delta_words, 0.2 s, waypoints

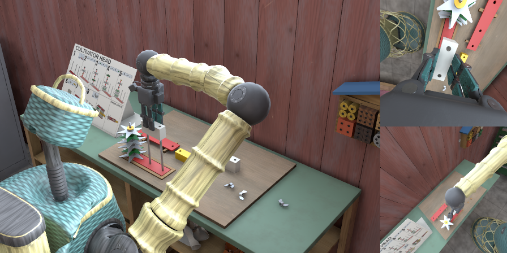R -162 971 1552, -1 100 -1, 66 2 75, 30. Camera 1194, -2 54 84, 100 3 0

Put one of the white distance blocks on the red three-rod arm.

R down 10 tipaway 1 tipright 1 close 11
